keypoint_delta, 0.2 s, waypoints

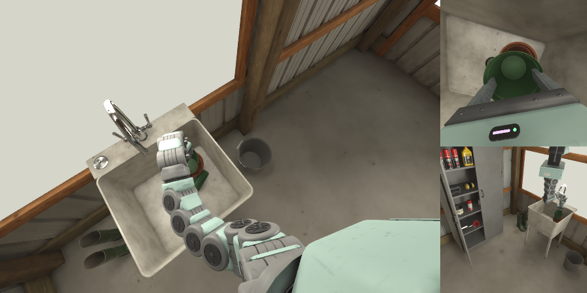R -172 884 266, 0 100 0, 43 0 90, 93. Base. Camera 1693, 0 93 36, 100 0 0

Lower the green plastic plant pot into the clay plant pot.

R501500518491499486506499517 B500500500
